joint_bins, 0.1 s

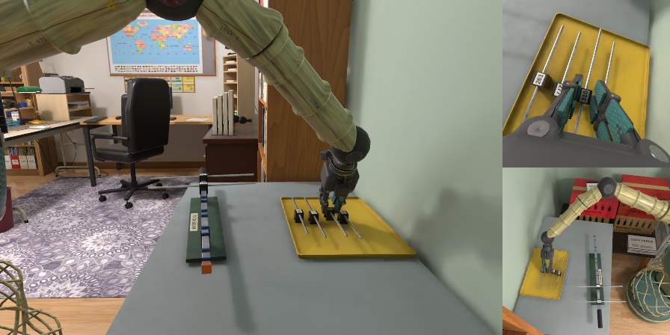R joints 116 33 16 70 9 -40 89, 944 -390 64, 29 48 -83, 86 -51 1, 23. Torso joints 563. Camera 310 -981 383, 52 82 -25, 85 -53 0

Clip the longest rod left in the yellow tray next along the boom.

140 127 122 143 130 139 137 0 128
